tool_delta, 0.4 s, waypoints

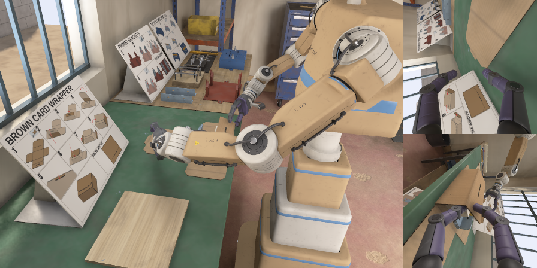R 127 593 1063, -48 26 -84, -22 -96 -17, 9, tips 0 -12 146, 0 13 147. L -146 581 910, -34 44 83, 17 90 -40, 49, tips 0 33 146, 0 -33 147. Base. Camera 664, 1 52 85, 100 -2 0

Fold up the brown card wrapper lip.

R498501482500500499519t500488500i500514499 L500500500500500499501t500500500i500500500 B500499500
